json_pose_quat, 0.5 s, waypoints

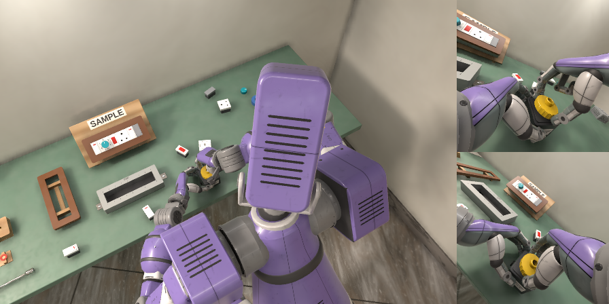R 437 1 67, 0 1 -100, 97 24 0, 43, tips 15 17 125, 24 75 125, 6 75 125, -10 43 56. L 439 16 35, 2 -89 -45, -100 -3 0, 56, tips 15 -9 125, 20 -80 126, 4 -80 125, -13 -81 121. Base. Camera -155 229 1210, 47 -24 -85, -49 -87 -2
{"right": {"position": [0.437, 0.001, 0.067], "rotation": [0.005, -0.617, -0.787, -0.002], "gripper": 0.043, "thumb": [0.015, 0.017, 0.125], "index": [0.024, 0.075, 0.125], "middle": [0.006, 0.075, 0.125], "ring": [-0.010, 0.043, 0.056]}, "left": {"position": [0.439, 0.016, 0.035], "rotation": [0.365, 0.610, -0.595, 0.374], "gripper": 0.056, "thumb": [0.015, -0.009, 0.125], "index": [0.020, -0.080, 0.126], "middle": [0.004, -0.080, 0.125], "ring": [-0.013, -0.081, 0.121]}, "base": [0.000, 0.000, 0.000]}

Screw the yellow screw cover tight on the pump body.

{"right": {"position": [0.437, 0.002, 0.068], "rotation": [0.001, -0.832, -0.555, 0.000], "gripper": 0.028, "thumb": [0.019, 0.036, 0.121], "index": [0.023, 0.065, 0.123], "middle": [0.006, 0.067, 0.123]}, "left": {"rotation": [0.365, 0.611, -0.594, 0.375], "gripper": 0.041, "thumb": [0.017, -0.041, 0.119], "index": [0.021, -0.063, 0.123], "middle": [0.004, -0.070, 0.123], "ring": [-0.012, -0.077, 0.121]}}
